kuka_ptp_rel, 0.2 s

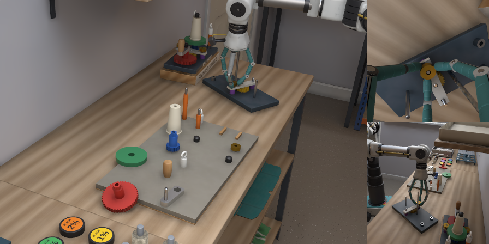R joints 35 86 -30 81 -106 90 -84, 437 -662 61, -2 -21 -98, -22 -95 21, 24, tips 0 -19 199, 15 10 199, -16 8 199. Torso joints 317. Base. Camera 449 929 746, 8 -88 -47, -99 -12 6

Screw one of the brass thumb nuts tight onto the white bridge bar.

PTP_REL {A1 0.39, A2 -0.35, A3 -0.02, A4 -0.29, A5 -0.39, A6 0.49, A7 -7.07}
GRIP(8.2)
SET_thumb({thumb_x 0.0, thumb_y 2.1, thumb_z -0.6})
SET_index({index_x -2.4, index_y -2.6, index_z -0.6})
SET_middle({middle_x 2.7, middle_y -1.0, middle_z -1.0})
